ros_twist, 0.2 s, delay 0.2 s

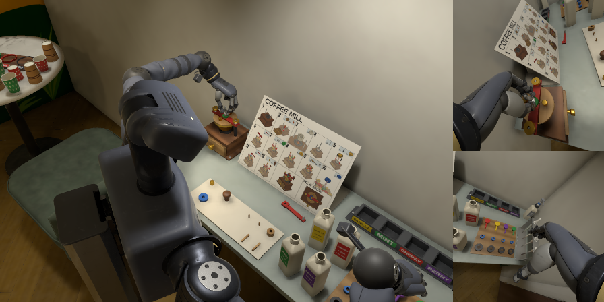R 441 -329 1140, 0 0 -100, 100 0 0, 96, tips 15 -12 123, 21 106 124, 4 106 125, -13 107 122, -28 104 102. L 460 580 980, -9 -11 -99, -77 63 0, 9, tips 15 -34 124, 25 -57 126, 6 -58 125, -10 -42 58, -21 -41 52. Base. Camera -23 -544 1939, 28 66 -70, 91 -41 -1

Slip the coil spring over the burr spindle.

right_twist: {linear: {x: 0.000, y: 0.000, z: 0.000}, angular: {x: 0.00, y: 0.00, z: 0.00}}
right_gripper: {position: 0.096}
right_thumb: {thumb_x: 0.000, thumb_y: 0.000, thumb_z: 0.000}
right_index: {index_x: 0.000, index_y: 0.000, index_z: 0.000}
right_middle: {middle_x: 0.000, middle_y: 0.000, middle_z: 0.000}
right_ring: {ring_x: 0.000, ring_y: 0.000, ring_z: 0.000}
right_little: {little_x: 0.000, little_y: 0.000, little_z: 0.000}
left_twist: {linear: {x: 0.001, y: 0.000, z: -0.004}, angular: {x: 0.00, y: 0.00, z: 0.00}}
left_gripper: {position: 0.000}
left_thumb: {thumb_x: 0.000, thumb_y: 0.000, thumb_z: 0.000}
left_index: {index_x: 0.000, index_y: 0.000, index_z: 0.000}
left_middle: {middle_x: 0.000, middle_y: 0.000, middle_z: 0.000}
left_ring: {ring_x: 0.000, ring_y: 0.000, ring_z: 0.000}
left_little: {little_x: 0.000, little_y: 0.000, little_z: 0.000}
cmd_vel: {linear: {x: 0.000, y: 0.000}, angular: {z: 0.00}}
